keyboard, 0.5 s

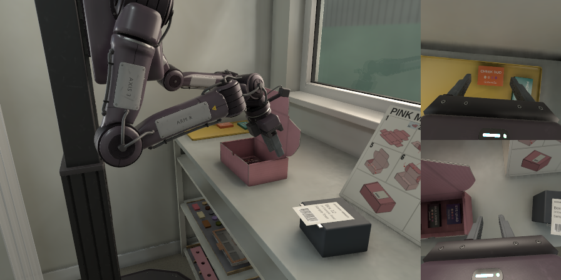R 179 325 845, 40 90 14, 34 -1 -94, 35. L 66 407 1583, -12 94 32, 94 0 34, 89. Base. Camera 477, -1 32 95, 100 3 0

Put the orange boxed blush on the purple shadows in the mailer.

L> f42 w3
